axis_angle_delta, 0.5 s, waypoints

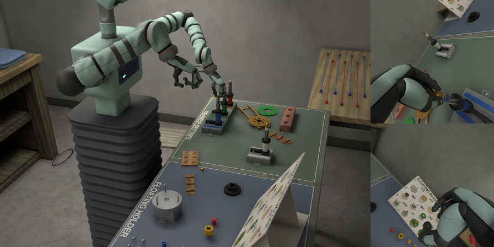R 454 -332 1393, 0 0 -100, 100 0 0, 14, tips 14 21 91, 14 58 92, 5 36 62. L 378 274 1081, -1 1 -100, -94 33 1, 6, tips 12 -29 104, 20 -49 106, 5 -47 105. Base. Camera 888 -1474 1952, -32 81 -49, 94 35 -3

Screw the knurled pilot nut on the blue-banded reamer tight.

right position: 0.3 -0.1 -0.1; rotation: -0.17 0.97 -0.17 0.1; gripper: 1.4; thumb: 0.0 -0.1 0.0; index: 0.0 0.0 0.0; middle: 0.0 0.0 0.0
left position: 0.3 0.0 0.0; rotation: -0.01 0.00 -1.00 45.1; gripper: 0.0; thumb: 0.1 -1.3 -0.4; index: -0.2 0.9 -0.3; middle: 0.0 0.4 -0.2
base: 0.0 0.0 0.0
